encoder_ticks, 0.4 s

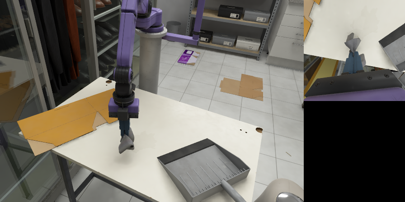R joints 1 -17 64 78 2 34 -6, 589 137 115, 6 4 -100, -34 94 2, 4. Camera 1128 413 677, -77 -26 -58, -36 93 5
2054,1857,2773,2935,2076,2438,1983,4

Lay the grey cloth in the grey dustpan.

2013,1783,2769,2911,2076,2421,2088,6
